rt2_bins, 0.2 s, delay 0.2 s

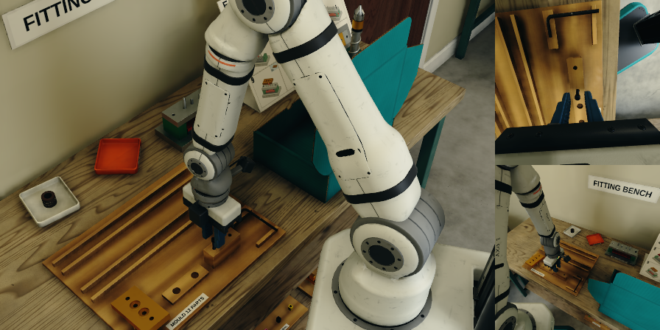R 385 -109 937, 1 -1 -100, -87 49 -1, 24. Base. Camera 137 646 1913, 17 -69 -70, -97 -23 0

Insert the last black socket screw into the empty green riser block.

0 128 128 128 128 128 128 255 128 128 128
